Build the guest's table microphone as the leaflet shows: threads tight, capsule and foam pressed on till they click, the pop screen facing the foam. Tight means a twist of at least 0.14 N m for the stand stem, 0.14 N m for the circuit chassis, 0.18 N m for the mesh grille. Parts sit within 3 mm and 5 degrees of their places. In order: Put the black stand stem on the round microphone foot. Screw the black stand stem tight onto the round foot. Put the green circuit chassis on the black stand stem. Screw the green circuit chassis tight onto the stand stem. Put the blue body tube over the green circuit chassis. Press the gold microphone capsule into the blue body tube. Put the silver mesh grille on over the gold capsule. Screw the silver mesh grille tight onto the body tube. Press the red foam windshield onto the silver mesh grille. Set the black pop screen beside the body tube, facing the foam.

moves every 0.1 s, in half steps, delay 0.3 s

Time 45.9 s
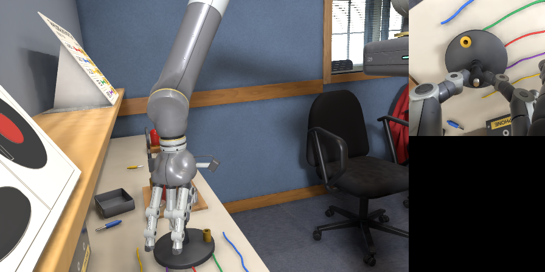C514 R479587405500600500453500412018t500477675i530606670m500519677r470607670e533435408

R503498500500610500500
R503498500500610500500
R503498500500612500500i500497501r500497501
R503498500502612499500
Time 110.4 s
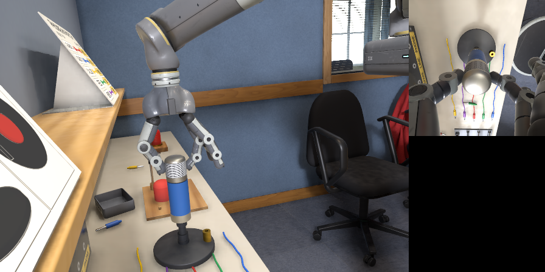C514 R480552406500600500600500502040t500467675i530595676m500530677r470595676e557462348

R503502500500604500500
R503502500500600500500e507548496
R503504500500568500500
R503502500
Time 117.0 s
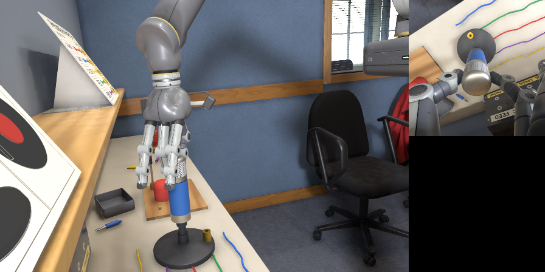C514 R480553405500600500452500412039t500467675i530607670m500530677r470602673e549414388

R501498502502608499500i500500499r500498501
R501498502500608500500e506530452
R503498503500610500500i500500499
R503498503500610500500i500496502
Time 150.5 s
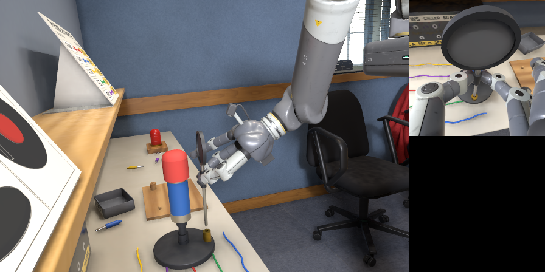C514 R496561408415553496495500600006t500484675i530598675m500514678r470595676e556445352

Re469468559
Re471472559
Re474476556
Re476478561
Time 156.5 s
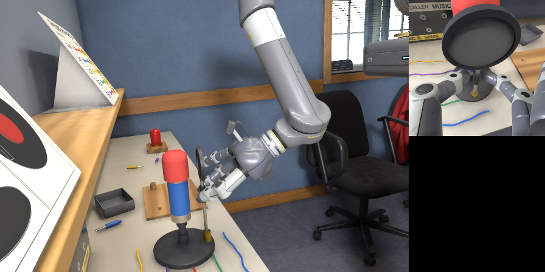C514 R496571407416554503503498600038t500469676i530614666m500530678r470617663e534444442

R510498499r500502498
R524496500e500504503
R535492501t500499500
R544490505i500501499
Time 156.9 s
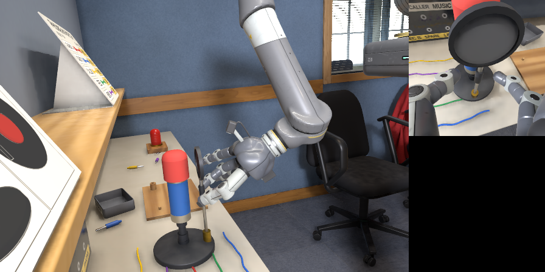C514 R497570407416554503503498600059t500458676i530623658m500540678r470624658e534444442

R546488511
R549486529
R550484546e508492522
R549482551
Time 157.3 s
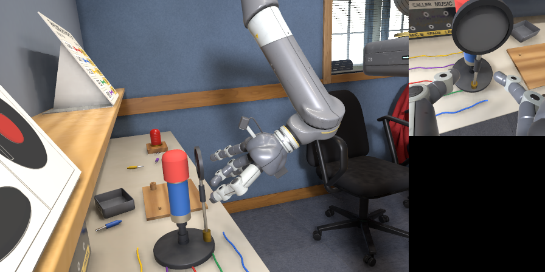C514 R506568408416554503503498600059t500458676i530624657m500540678r470624657e534443441

R542484543
R524492524
R508498509
hold
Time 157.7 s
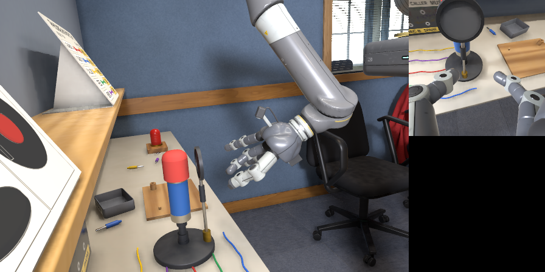C514 R516565418416554503503499600059t500458676i530625657m500540678r470624657e536441446

hold
R480508480t500504500m500495500
R459514461t500510500
R448518452t500506500m500494499e493510485
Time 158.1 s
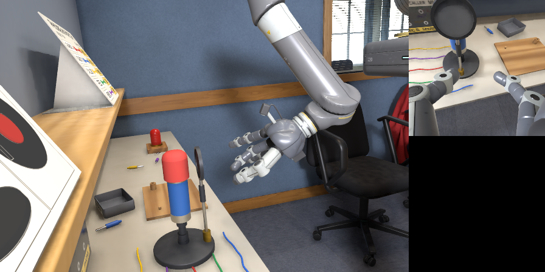C514 R517564419416554503503498600059t500458676i530625657m500540678r470624657e536441446

R450516454t500505500m500494500
R457512468t500504500m500495500
R463508484t500503499i500500501m500496499
R468506496t500514496i500496504m500480494r500496504
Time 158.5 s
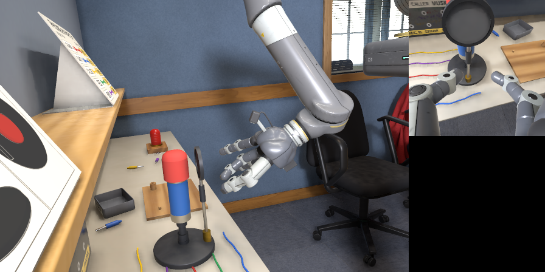C514 R507568410416554504503498600047t500464676i530625657m500534678r470624657e534443442

R469504500t500505499i500499501m500492498r500499501
R469506500t500512497i500494505m500483495r500494505
R472506501t500495502i500502498m500510503r500502498e503502516
R484502500e503502513
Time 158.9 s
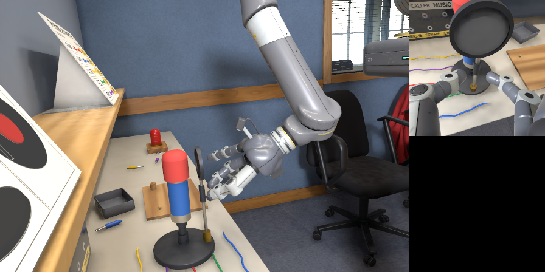C514 R499570408416554504503498600024t500473674i530623659m500520675r470623659e534443442

R494500502e501498504
R500500500
hold
hold
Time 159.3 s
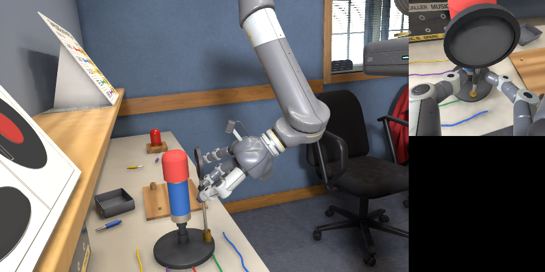C514 R495570408416554503503498600035t500470675i530624657m500528677r470624657e534444444

hold
hold
R501500502
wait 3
Rt500505500m500496500
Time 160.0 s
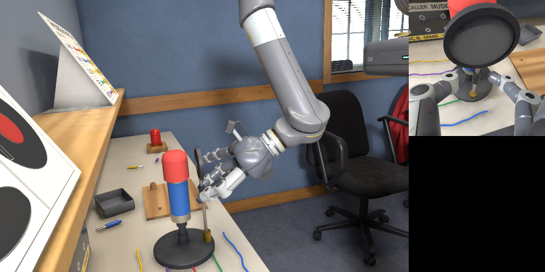C514 R496570408416554503503498600038t500468676i530624657m500530678r470624657e534444444

hold
Rm500496500
Rt500505500m500496500
Rt500504500m500496500
Rt500504500m500496500
Rt500504500m500496500
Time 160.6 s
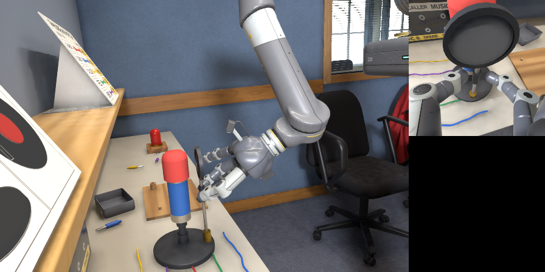C514 R496570408416554503503498600028t500473676i530624657m500525678r470624657e534444444

Rt500504500m500496500
Rt500504500m500496500
Rt500504500m500496500
Rt500504500m500496500
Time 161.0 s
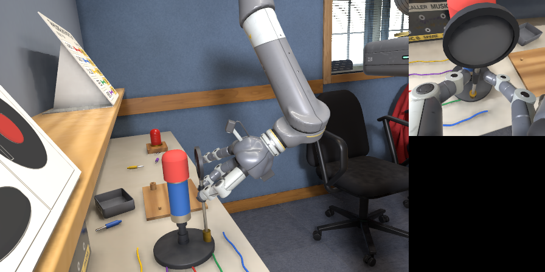C514 R496570408416554503503498600019t500478676i530624657m500520678r470624657e534444444

Rt500504500m500496500
Rt500499500m500496500
Rt500506498i500499501m500491497r500499501
Rt500519492i500494505m500472486r500495505
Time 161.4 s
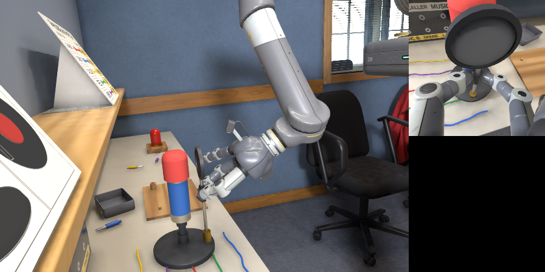C514 R496570408416554503503498600011t500482676i530624657m500517678r470624657e534444444

Rt500531483i500493506m500458472r500493506
Rt500533481i500492506m500454468r500493506
Ri500492506m500453469r500492506
Ri500492506r500492506
Ri500492505r500492506
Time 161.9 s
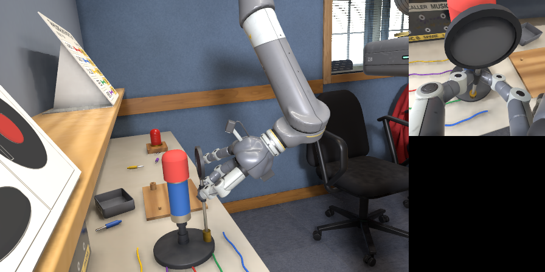C514 R496570408416554503503498600006t500484675i530619662m500514677r470619662e534444444

Ri500492505r500492505
R500498497500502500500t500517492i500498501m500474487r500498501
R502500493503508500500t500499500i500505497m500499500r500504497
R502500490504514502500m500501500
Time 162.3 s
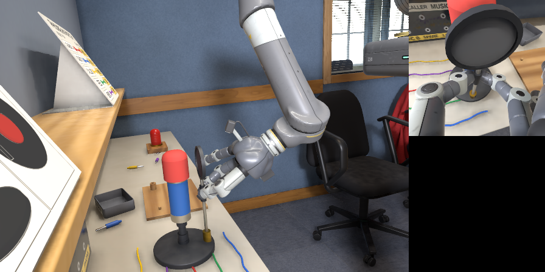C514 R496570408416554503503498600006t500485674i530609669m500514677r470610669e534444444

R504500489507514502500m500499500
R503502495506510500500r500502499
Rm500498499
R500500500501502502500
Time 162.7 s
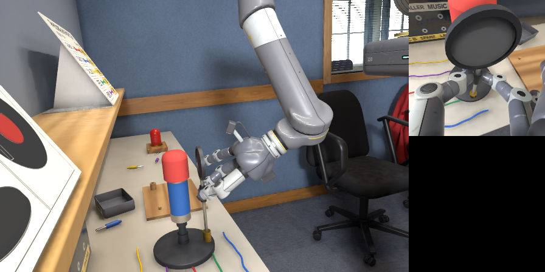C514 R496570407416553510510496599011t500482675i530612667m500517678r470612667e532445438

Rm500497499
Rt500502499
Rm500496499
hold
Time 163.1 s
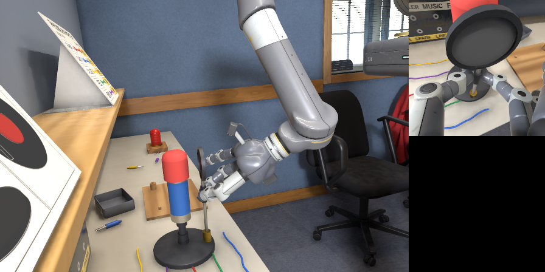C514 R496571407416553514513494599011t500483675i530612667m500517678r470614666e532446436

Rt500500499m500498498
hold
hold
hold
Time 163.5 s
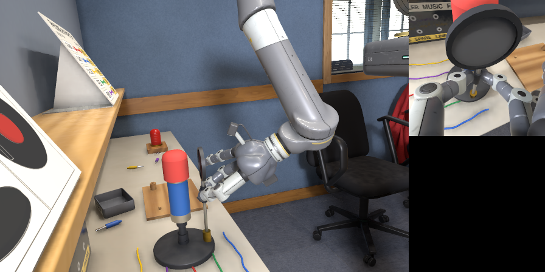C514 R496571407416552514513494599010t500483675i530612667m500516678r470614666e532446436

hold
Rt500495500i500502498m500504500r500502498
Rt500492501i500507495m500507501r500506495
Rt500491501i500509493m500508501r500508493
Rt500495501i500508493m500505501r500508493
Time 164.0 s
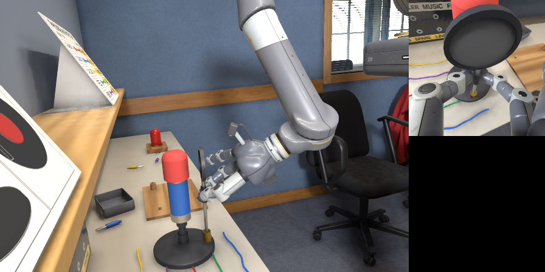C514 R496571407416553514513494599013t500481674i530613666m500517677r470614666e532446436

Ri500506495r500506495
hold
hold
R503498497
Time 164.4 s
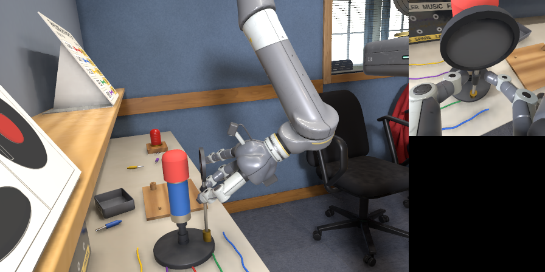C514 R496571407416552514513494599027t500474675i530622659m500524678r470622659e532446436

R505498496
R503498497
hold
hold
Rt500503500m500497500
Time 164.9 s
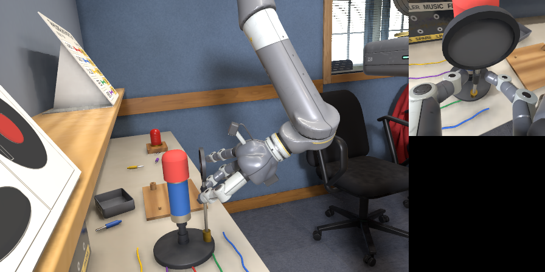C514 R497570406416553514513494599027t500473675i530624657m500524678r470624657e532446435

Rt500504500m500496500
hold
Rt500504500m500496500
Rt500504501m500496501
Rm500496501
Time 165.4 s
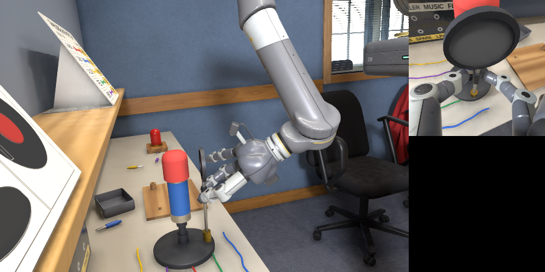C514 R497570406416553514513494599022t500476675i530624657m500521678r470624657e532446435

Rt500504500m500495500
Rt500505500m500494500
Rt500505500m500494500
Rt500506497i500499501m500489495r500499501
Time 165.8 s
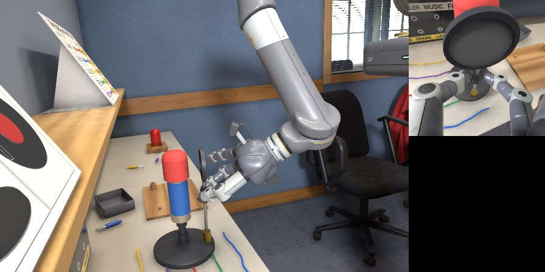C514 R497570406416553514513494599014t500480676i530624657m500517679r470624657e532446435

Rt500519491i500494505m500470484r500495504
Rt500530483i500493506m500455469r500493506
Rt500533481i500492506m500452466r500492506
Ri500492506r500492506
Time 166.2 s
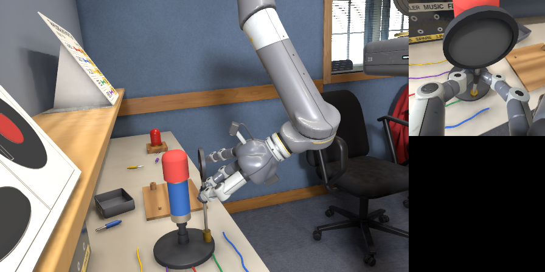C514 R497570406416553514513494599008t500482676i530624658m500514679r470624658e532446435

Ri500492506m500452467r500492506
Ri500492505r500492505
Ri500492505r500492505
Rt500525488i500495503m500461477r500495503
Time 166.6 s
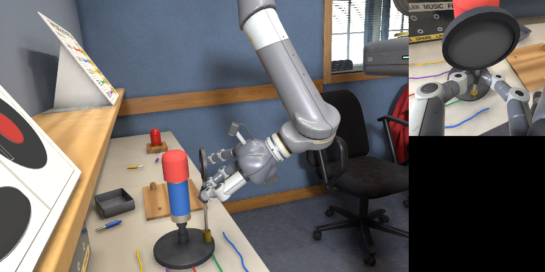C514 R497570406416553515513494599006t500484675i530614665m500513678r470614665e532446435

R498500501496502498500t500509496i500502499m500485494r500502499e505504525
R498500504t500499500i500505497m500501500r500505497e507504542
R497500505496502495500t500498500i500505497m500501500r500505497e511508546
R497500503496502495500e511510543
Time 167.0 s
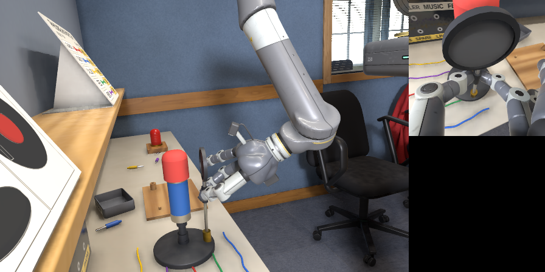C514 R497570406416553514513494599006t500484675i530606671m500514678r470606671e532447437

Re508510530
hold
Rt500501499
Rm500498499
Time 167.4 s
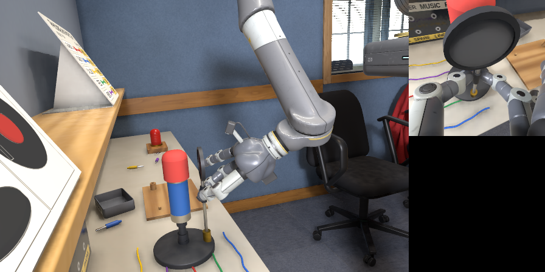C514 R496570407418555515516497599011t500481675i530611668m500516678r470611668e534448446

Rt500499499m500500499
hold
Rt500499500m500501499
hold
Rm500501500
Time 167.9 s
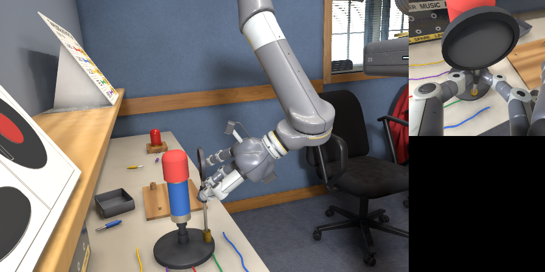C514 R496570407418555514515497599013t500480674i530611668m500516678r470611667e534448446

hold
Rt500501501i500506496m500502501r500505496
Rt500500501i500509493r500509493
Rt500499501i500509492r500510492
Ri500505496r500508494
Rr500505496
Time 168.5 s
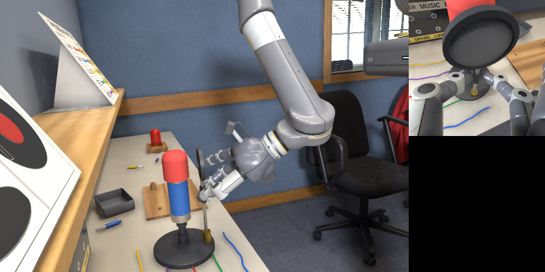C514 R496570407418555514515497599014t500480675i530617663m500518678r470616664e534448446

Rt500495500m500505500
Rt500494500i500505496m500506500r500501499
Ri500504496
hold
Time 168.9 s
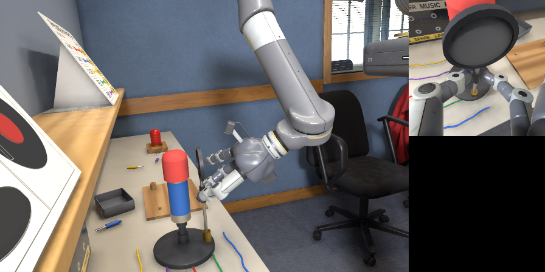C514 R496570407418555514515497599017t500479676i530621661m500519678r470624658e534448446

hold
hold
hold
hold
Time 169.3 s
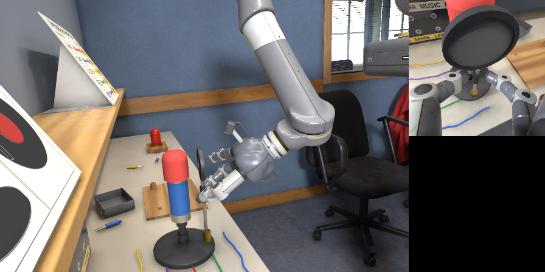C514 R496570407418555514515497599027t500474676i530624657m500524678r470624657e534448446

hold
hold
hold
R503498500t500495500m500504500
R510498499t500487500m500513500
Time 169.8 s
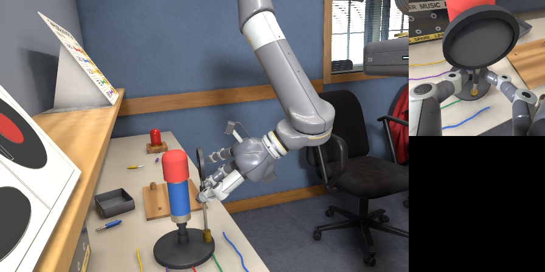C514 R496570407418555514515497599027t500474676i530624657m500524678r470624657e534448446

R524496498t500484500m500516500
R539492496t500488500m500512500
R546490492
R550490491
R562486492
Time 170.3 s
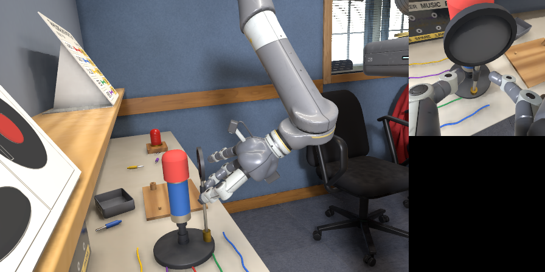C514 R500570407418556514515497599052t500462676i530624657m500537678r470624657e534448444

R573482490e490508458
R573482490e489510457
R562486492
R534492494
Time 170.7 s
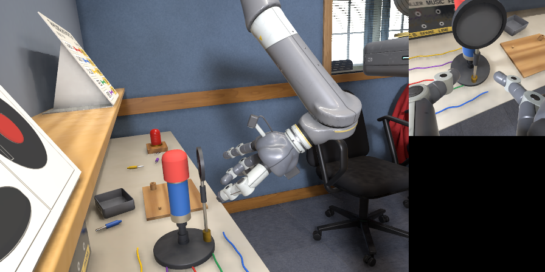C514 R512567405418556514515497599059t500458676i530624657m500540678r470624657e532447437

R511498498
hold
hold
hold
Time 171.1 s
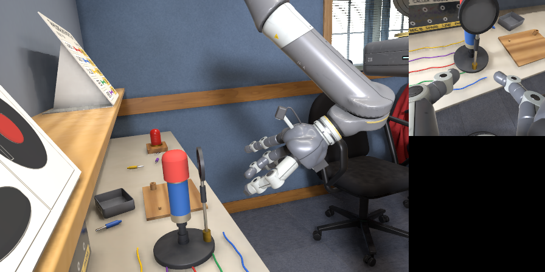C514 R523564403418556514515497599059t500458676i530624657m500540678r470624657e530449430

hold
R499500498
hold
hold
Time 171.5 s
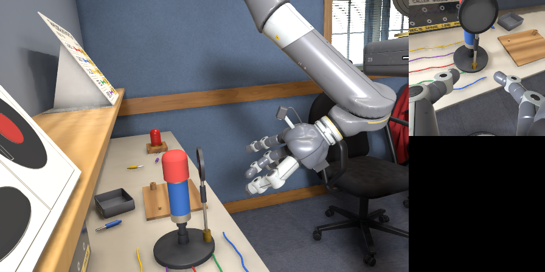C514 R523564403418555514515497599059t500458676i530624657m500540678r470624657e530449430

hold
hold
hold
hold
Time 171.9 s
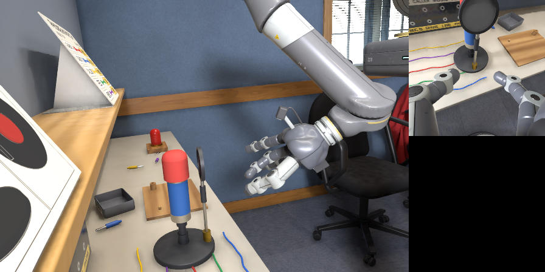C514 R523564403418555514515497599059t500458676i530624657m500540678r470624657e530449430

hold
hold
hold
hold
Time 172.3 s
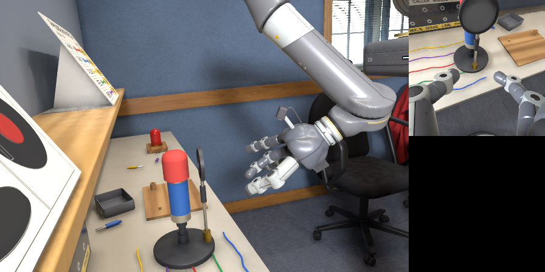C514 R523564403418555514515497599059t500458676i530624657m500540678r470624657e530449430

done
